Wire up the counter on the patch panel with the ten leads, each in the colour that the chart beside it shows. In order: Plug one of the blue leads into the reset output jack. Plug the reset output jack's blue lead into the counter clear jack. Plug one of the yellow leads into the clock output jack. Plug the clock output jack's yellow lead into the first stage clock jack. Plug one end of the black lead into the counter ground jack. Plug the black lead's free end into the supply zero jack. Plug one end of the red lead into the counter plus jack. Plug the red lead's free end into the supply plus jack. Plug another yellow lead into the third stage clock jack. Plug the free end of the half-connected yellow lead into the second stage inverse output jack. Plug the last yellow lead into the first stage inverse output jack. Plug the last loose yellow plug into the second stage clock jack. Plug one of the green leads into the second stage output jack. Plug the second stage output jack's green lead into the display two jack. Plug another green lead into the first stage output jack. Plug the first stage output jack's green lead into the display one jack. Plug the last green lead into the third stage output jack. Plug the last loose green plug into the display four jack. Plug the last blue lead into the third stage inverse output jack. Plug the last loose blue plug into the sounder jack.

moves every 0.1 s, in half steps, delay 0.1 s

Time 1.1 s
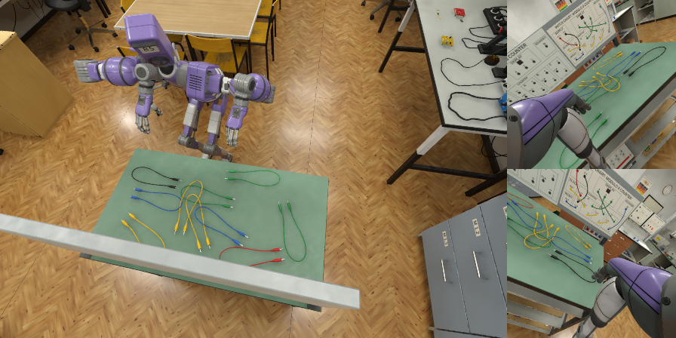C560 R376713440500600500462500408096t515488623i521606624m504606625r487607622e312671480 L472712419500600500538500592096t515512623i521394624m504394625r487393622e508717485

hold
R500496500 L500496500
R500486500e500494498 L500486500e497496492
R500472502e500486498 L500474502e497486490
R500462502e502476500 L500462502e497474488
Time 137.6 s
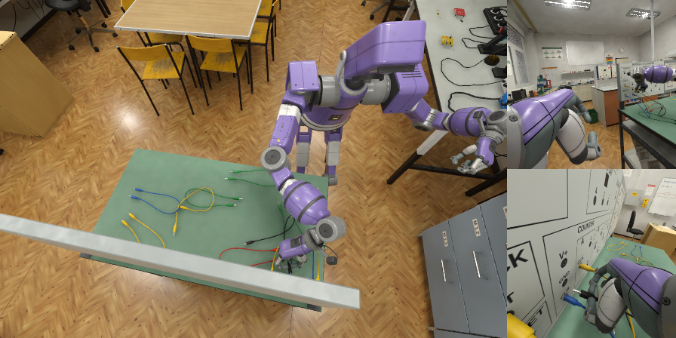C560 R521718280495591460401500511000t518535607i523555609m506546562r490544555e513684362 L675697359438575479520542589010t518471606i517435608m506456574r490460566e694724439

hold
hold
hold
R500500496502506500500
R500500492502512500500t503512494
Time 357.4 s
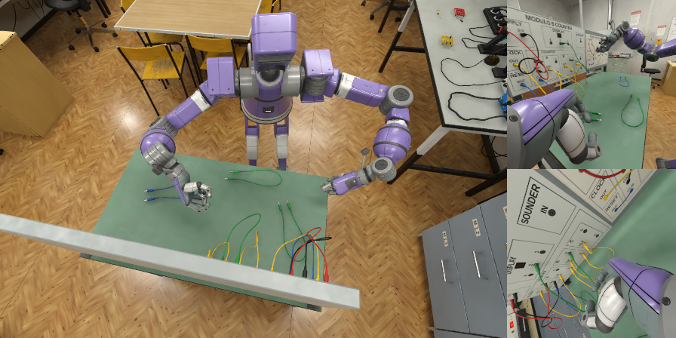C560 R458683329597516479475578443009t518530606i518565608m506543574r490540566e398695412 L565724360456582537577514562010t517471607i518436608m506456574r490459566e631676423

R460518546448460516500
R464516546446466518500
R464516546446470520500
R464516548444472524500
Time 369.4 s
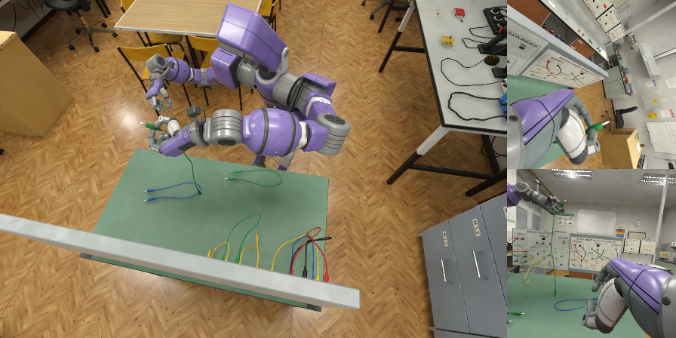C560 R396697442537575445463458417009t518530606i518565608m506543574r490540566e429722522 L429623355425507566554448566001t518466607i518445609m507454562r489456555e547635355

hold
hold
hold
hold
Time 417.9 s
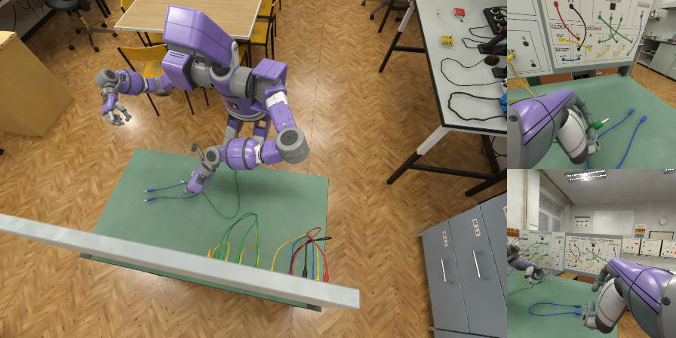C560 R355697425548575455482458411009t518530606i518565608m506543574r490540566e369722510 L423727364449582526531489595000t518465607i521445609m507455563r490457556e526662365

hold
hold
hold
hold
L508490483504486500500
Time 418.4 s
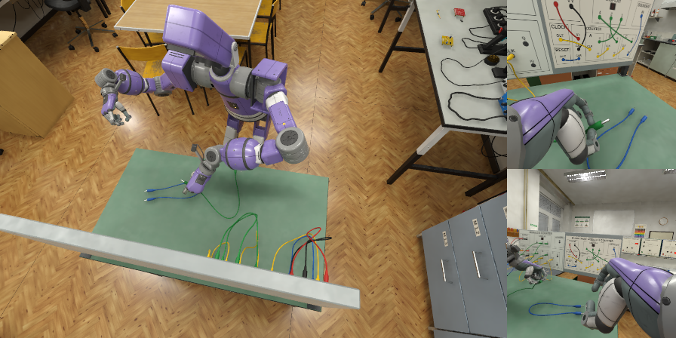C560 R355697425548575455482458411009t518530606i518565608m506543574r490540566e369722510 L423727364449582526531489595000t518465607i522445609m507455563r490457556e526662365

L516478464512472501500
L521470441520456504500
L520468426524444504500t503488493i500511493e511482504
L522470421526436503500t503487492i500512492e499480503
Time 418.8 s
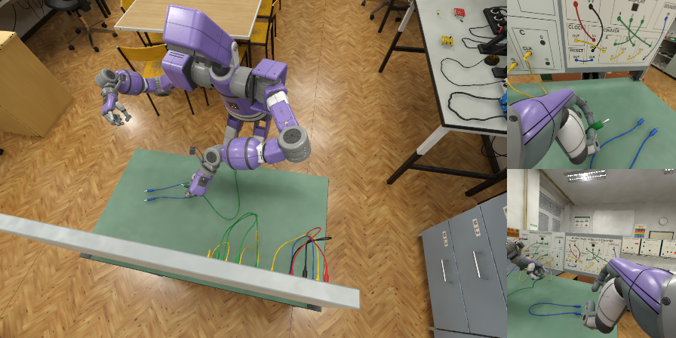C560 R355697425548575455482458411009t518530606i518565608m506543574r490540566e369722510 L425724356443579522513482597000t518465607i522445609m507455563r490457556e528661366

L520472426524436504500t503484490i502514490e494484501
L521476428525436506500t503482489i504516489
L523480432527436505500t502480487i504518487
L523480436527438505500t503478485i505520485
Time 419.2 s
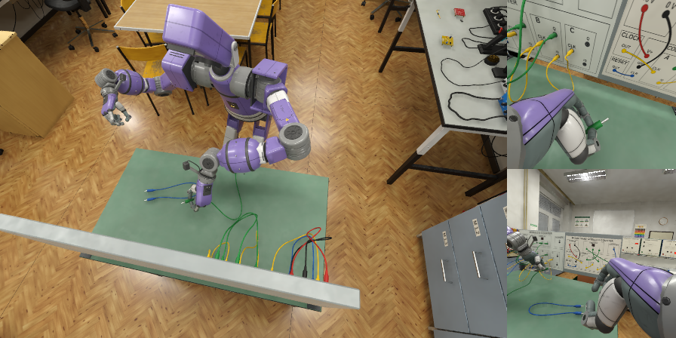C560 R355698425548575455482458411009t518530606i518565608m506543574r490540566e369722510 L430717339432573507469463587000t519465607i519445609m507455563r490457556e527658366

L522480439525438506500t503476483i505521483e474488497
L523480436526436503500e472486498
L523478436526438503500e470492497
L521476428525438506500e463494496
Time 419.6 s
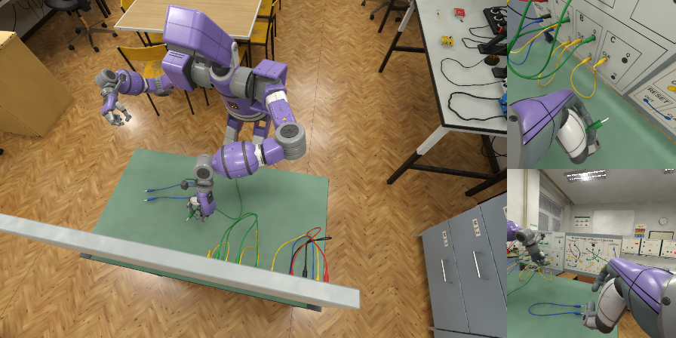C560 R355698425548575455482458411009t518530606i518565608m506543574r490540566e369722510 L435713325430571489437446556000t519465606i519445608m507455563r490457556e523657365

L518478421522442505500e454498495
L512478422517454503500e447500496
L507482430512468501500e445500497
L500488440505484502500
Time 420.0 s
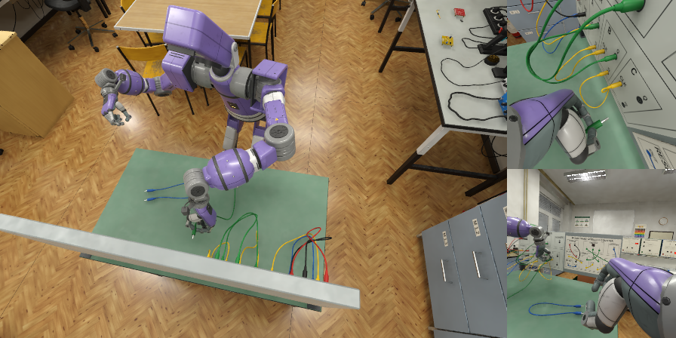C560 R355697425548575455482458411009t518530606i518565608m506543574r490540566e369722510 L439708309435572473424437516000t519464606i519445609m507455563r490457556e514656364

L494498450
L493500466
L494500478
L498500487
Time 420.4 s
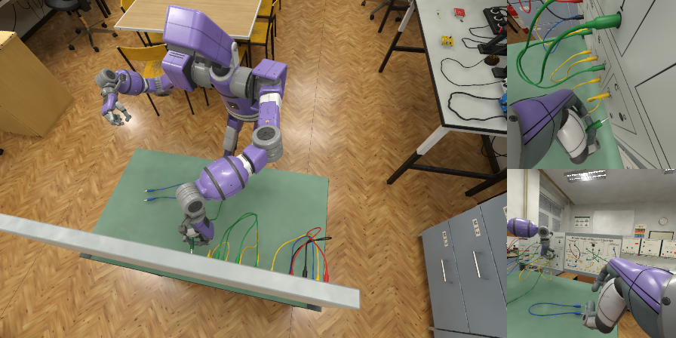C560 R355697425548575455482458411009t518530606i518565608m506543574r490540566e369722510 L439707298437572471424436509000t519464606i519445609m507455563r490457556e505658364

L499500494t501481487i504519486m500500499
Lt500485491i503515490m500499498r500499498
L499500498t500489494i502511493
Lr500499499
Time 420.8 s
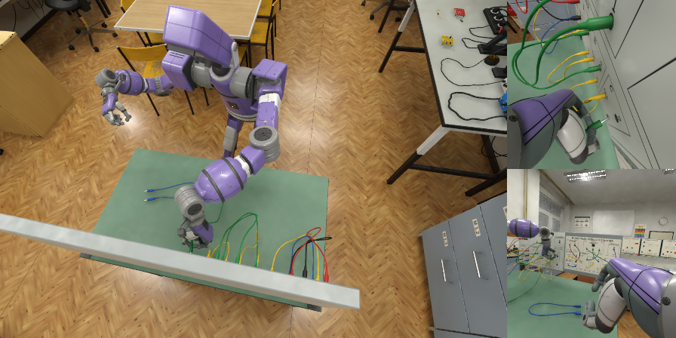C560 R355697425548575455482458411009t518530606i518565608m506543574r490540566e369722510 L439707296437572471423436510000t518465606i519445609m507455562r490457556e503658364

Lm500500501r500500501
hold
hold
hold
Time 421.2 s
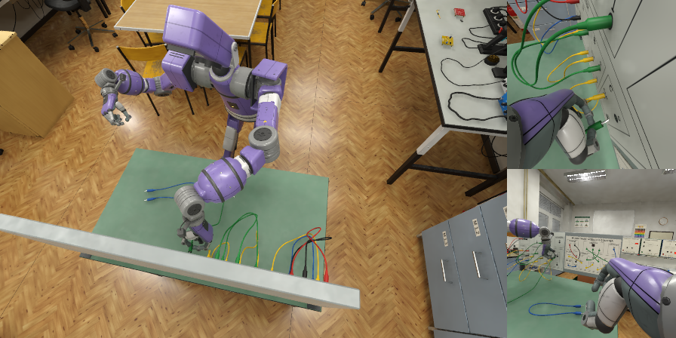C560 R355697425548575455482458411009t518530606i518565608m506543574r490540566e369722510 L438707296437572471423436510001t517465607i522445609m507454562r490456555e503658364

hold
hold
hold
L501504497498502490500
L502508495494504483500
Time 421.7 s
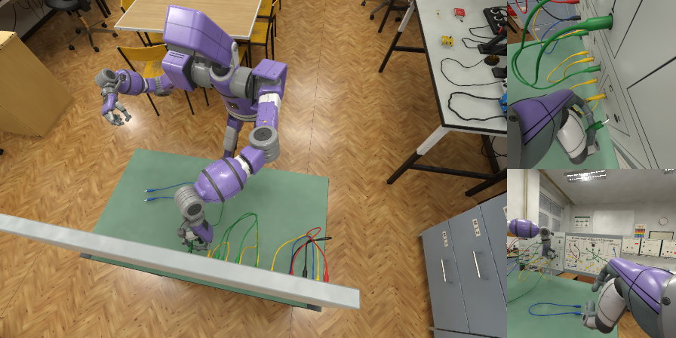C560 R355697425548575455482458411009t518530606i518565608m506543574r490540566e369722510 L438707296437572471423436510001t517465607i522445609m507454562r490456555e503658364

L499510494492506479500
L499512494494506478500
L501512493494504478500
L501510493493504481500
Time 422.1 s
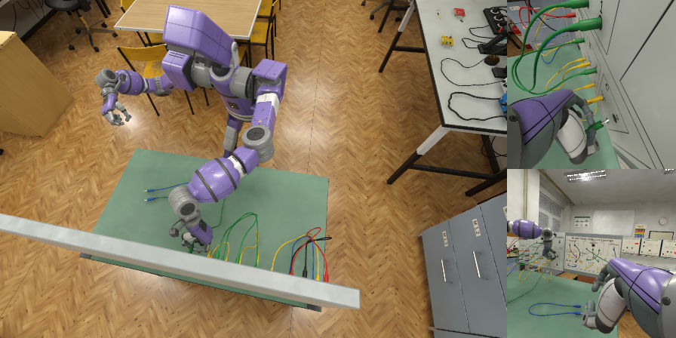C560 R355697425548575455482458411009t518530606i518565608m506543574r490540566e369722510 L439709295446579470416448515001t517465607i522445609m507454562r490456555e497658365

L500506496496504486500
hold
Lt503488493m500501500
hold
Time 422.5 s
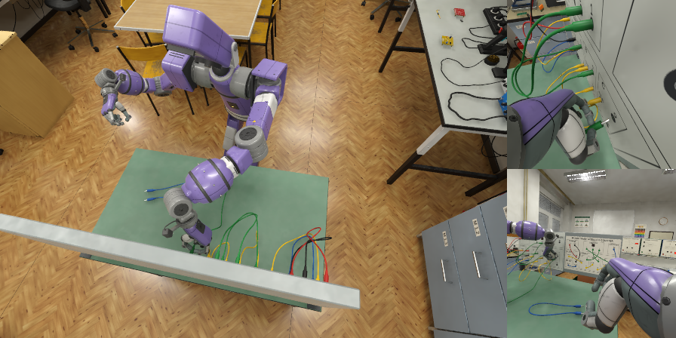C560 R355697425548575455482458411009t518530606i518565608m506543574r490540566e369722510 L439711294454583469411457518001t517465607i522445609m507454562r490456555e493659366

hold
L499496498
L497494499
L496494497
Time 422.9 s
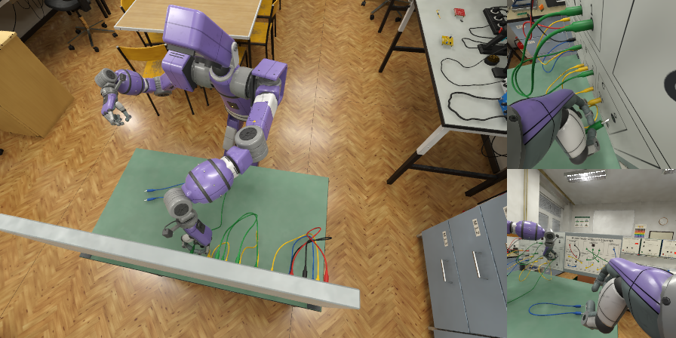C560 R355697425548575455482458411009t518530606i518565608m506543574r490540566e369722510 L440711294454583469411457518000t518465607i522445609m507455562r490456555e493659366

L498496496
hold
L499500498
hold
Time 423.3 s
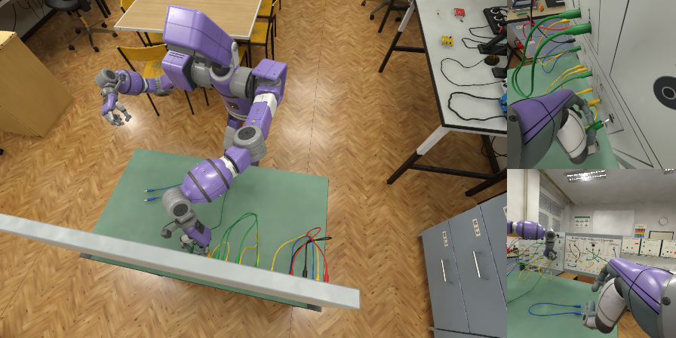C560 R355697425548575455482458411009t518530606i518565608m506543574r490540566e369722510 L439710293454583469411457518000t518465607i522445609m507455562r490456555e492659366

hold
hold
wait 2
L501500497
hold
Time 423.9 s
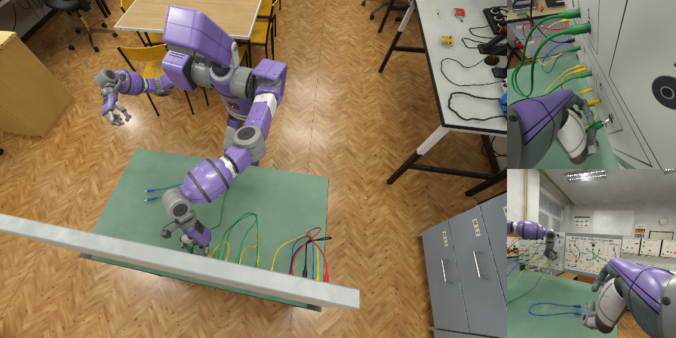C560 R355697425548575455482458411009t518530606i518565608m506543574r490540566e369722510 L439710293453583469411457518000t518465607i522445609m507455562r490456555e491659366

L500500496
hold
L500498496
L500498496
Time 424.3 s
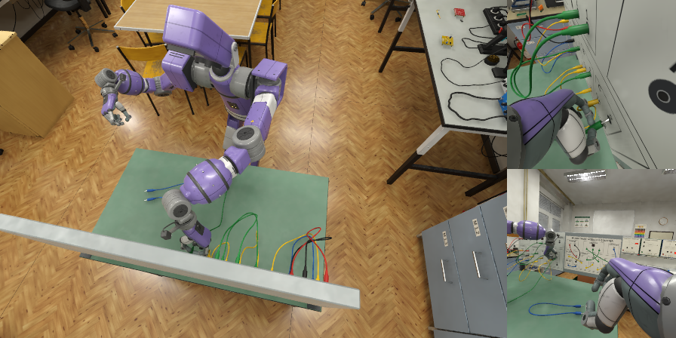C560 R355697425548575455482458411009t518530606i518565608m506543574r490540566e369722510 L439710292453583469412457518000t518465607i522445609m507455562r490456555e491659366

L501496497
L502494499
Lt504486492i500513491
L502496499t504488493i499512492
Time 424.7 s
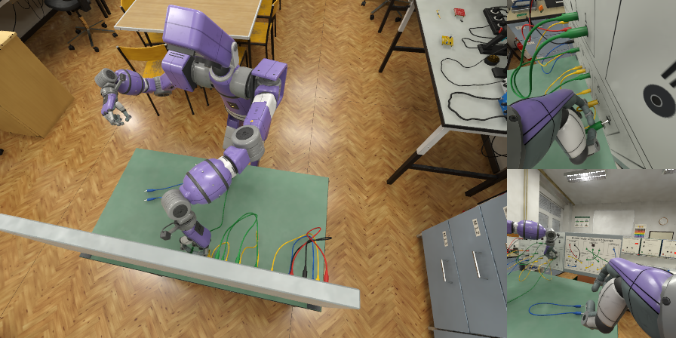C560 R355697425548575455482458411009t518530606i518565608m506543574r490540566e369722510 L439709292454583469411457518000t518465607i522445609m507455562r490456555e490659366

Lt504486492
Lt504484490i503513491
Lt504482489i503516489
Lt504480488i503517488
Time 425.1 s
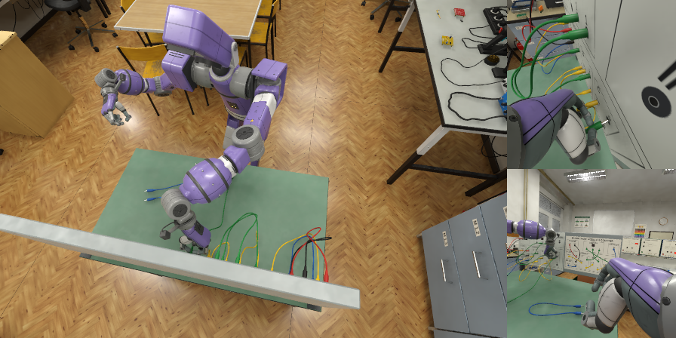C560 R355697425548575455482458411009t518530606i518565608m506543574r490540566e369722510 L439708292453583469412457519001t519466606i519445609m507455562r490456555e490659366

Lt504478486i505518486
Lt504476484i505521483
L504498500
L504494500
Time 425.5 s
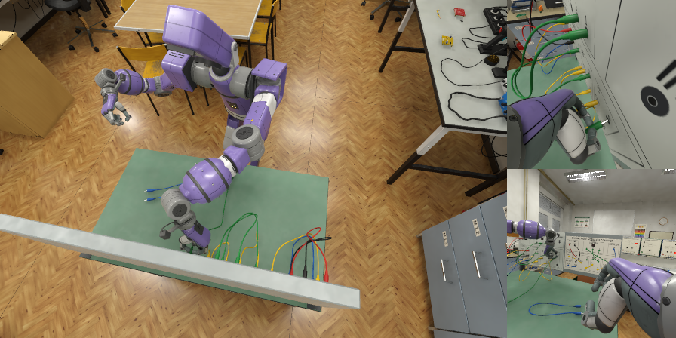C560 R355698425548575455482458411009t518530606i518565608m506543574r490540566e369722510 L439708292453583469412457519000t519465606i519445609m507455562r490456555e490659366

L504492498498498501500
L503492496
L505492496498498501500
L505492496498498501500
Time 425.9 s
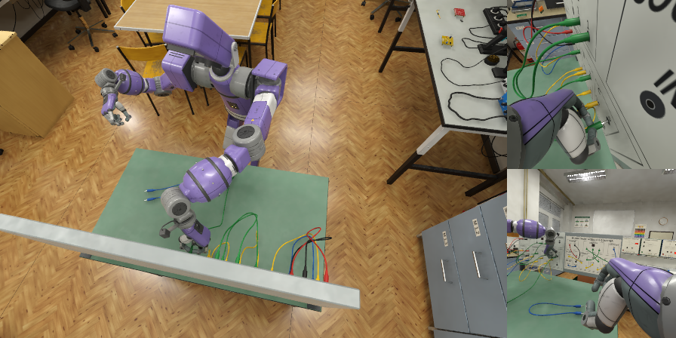C560 R355697425548575455482458411009t518530606i518565608m506543574r490540566e369722510 L439707292453582468412457519000t519465606i519445609m507455562r490456555e491658366

L505494496
hold
hold
hold
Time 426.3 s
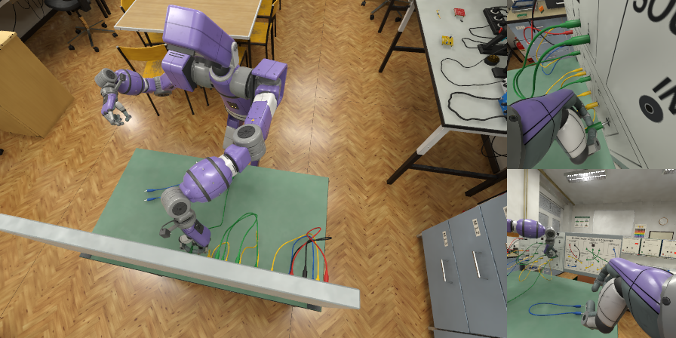C560 R355697425548575455482458411009t518530606i518565608m506543574r490540566e369722510 L439706292453582467412457519000t519465607i519445609m507455562r490456555e491658366

hold
L502498495496498500500
L500498491492496502500
L500498487490496502500
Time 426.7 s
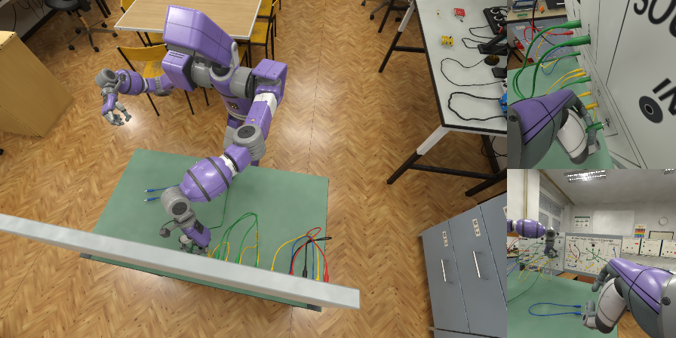C560 R355697425548575455482458411009t518530606i518565608m506543574r490540566e369722510 L439706291454582466411458519000t519465607i519445609m507455562r490456555e491658366

L499498483490496502500e494494501
L498498487492496502500
hold
hold
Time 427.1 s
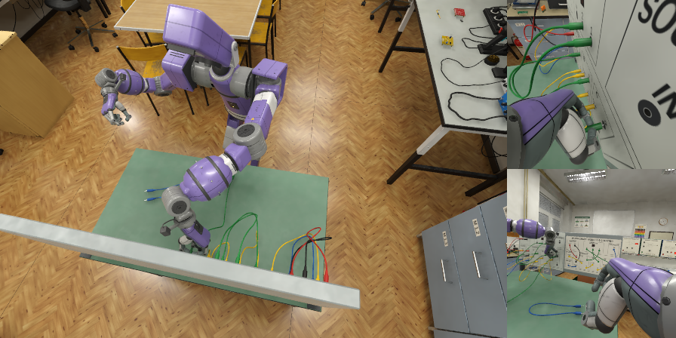C560 R355697425548575455482457411009t518530606i518565608m506543574r490540566e369722510 L439706289454579460411458519000t518465607i519445609m507455562r490456555e492657366

hold
hold
hold
L499500498t502480487i504518486
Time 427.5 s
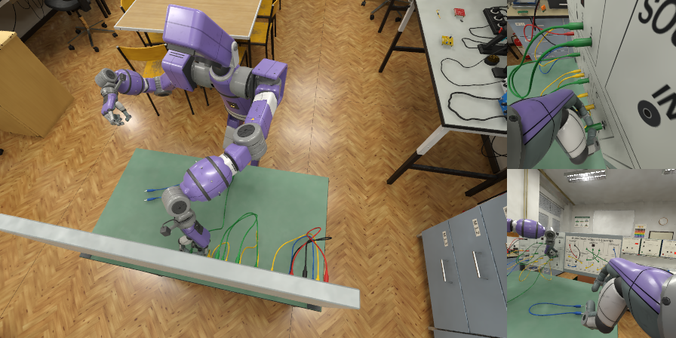C560 R355697425548575455482458411009t518530606i518565608m506543574r490540566e369722510 L439706289453579460411458519000t518465607i519445609m507455562r490456555e492657366

L501500502t501492496i502508496
L503500512t500501500i500499500
L505500520
L502502523t499502500i499498500
